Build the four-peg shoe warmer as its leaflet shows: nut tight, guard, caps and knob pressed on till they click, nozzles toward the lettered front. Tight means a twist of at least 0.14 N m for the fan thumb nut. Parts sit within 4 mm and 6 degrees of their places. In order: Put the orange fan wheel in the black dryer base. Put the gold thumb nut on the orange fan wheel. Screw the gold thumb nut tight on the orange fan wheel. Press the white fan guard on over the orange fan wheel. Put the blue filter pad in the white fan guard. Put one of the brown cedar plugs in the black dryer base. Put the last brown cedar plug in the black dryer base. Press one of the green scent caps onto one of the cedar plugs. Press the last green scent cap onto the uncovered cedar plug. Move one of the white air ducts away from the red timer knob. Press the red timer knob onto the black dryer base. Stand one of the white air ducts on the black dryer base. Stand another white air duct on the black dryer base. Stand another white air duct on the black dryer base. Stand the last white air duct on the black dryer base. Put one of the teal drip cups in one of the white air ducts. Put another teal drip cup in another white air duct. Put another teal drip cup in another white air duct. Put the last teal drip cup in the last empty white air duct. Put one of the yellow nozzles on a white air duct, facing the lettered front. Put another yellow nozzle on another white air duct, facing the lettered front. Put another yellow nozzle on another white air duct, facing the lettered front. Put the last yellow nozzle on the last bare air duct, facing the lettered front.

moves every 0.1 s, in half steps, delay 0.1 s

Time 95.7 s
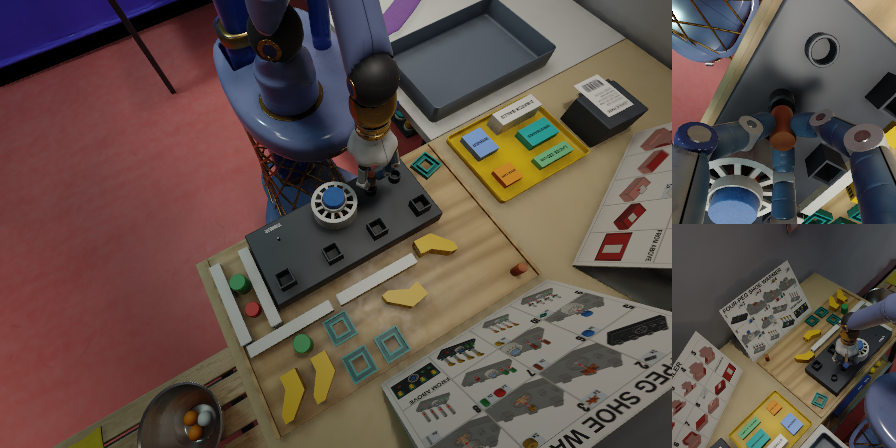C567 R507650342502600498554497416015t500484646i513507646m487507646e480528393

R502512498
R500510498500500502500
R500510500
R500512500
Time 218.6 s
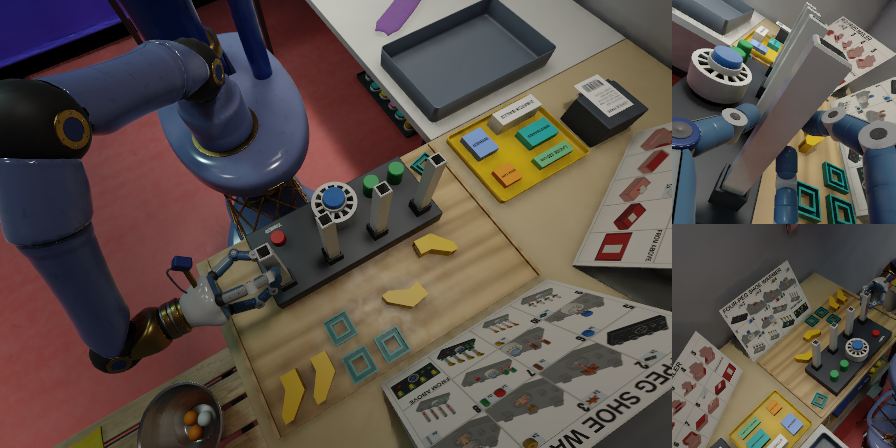C567 R461638288586516549550501413038t500469647i521514645m480514645e414564308

Ri504501501m496501501
hold
Rm498500500
R493498495498500500500i501500500
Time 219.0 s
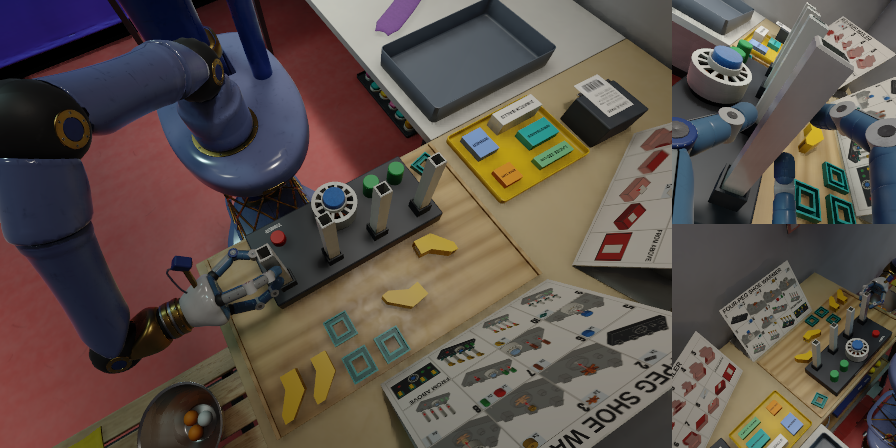C567 R461638288586516549550501413045t500469647i526515646m474515647e414564308

R482496488496498503500
R473494478495498505500
R467494464493496509500
R487502449488494514500t500495500i506503500m495503500
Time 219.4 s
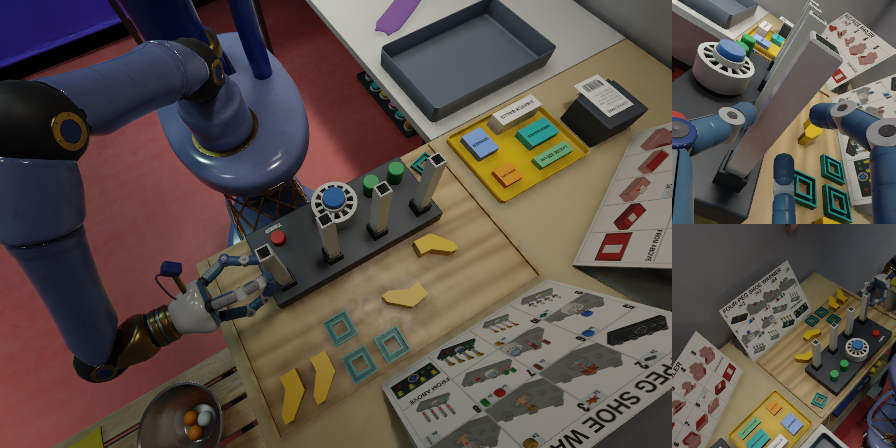C567 R457637284585519550551500414046t500469647i526515646m473515647e413565308

R521512436482494517500t500489500i510506500m490506500
R555520434473492526500t500488500i511507500m489507500
R580524436465488537500i508505500
R594520451459486542500m496502500
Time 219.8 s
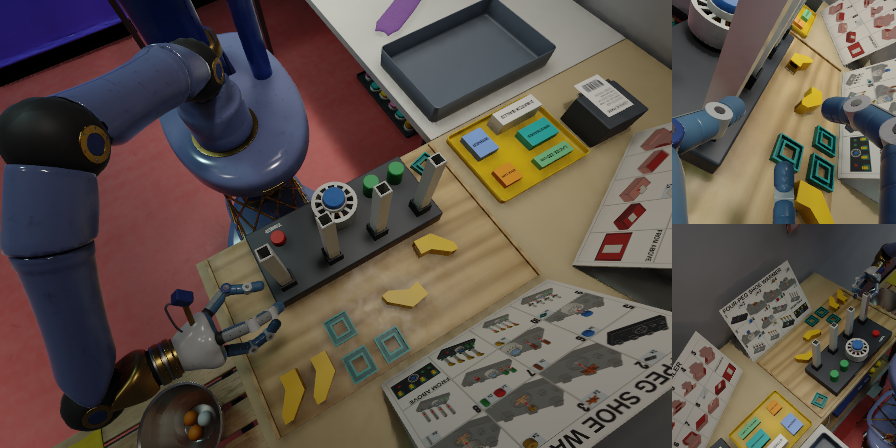C567 R462641270576541551557495418068t500457647i536521647m464521647e418568306

R600518466456486545500
R599514484454484547500
R598514494452482547500
R601520500454482547500
